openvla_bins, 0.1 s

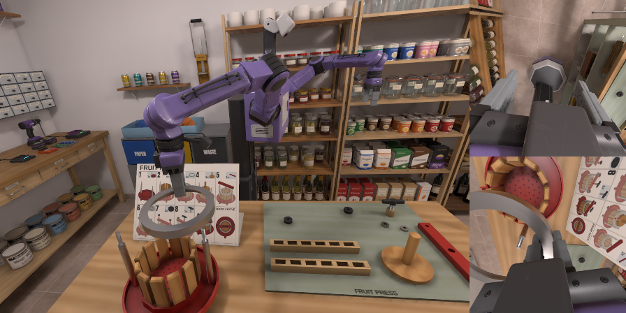R -149 90 601, 7 91 41, -15 -40 90, 19. L 724 -295 1187, 7 91 40, -13 41 -90, 94. Base. Camera 625, -7 -91 -40

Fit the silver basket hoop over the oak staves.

121 137 133 128 135 131 0 128 128 128 128 128 128 255 128 128 128
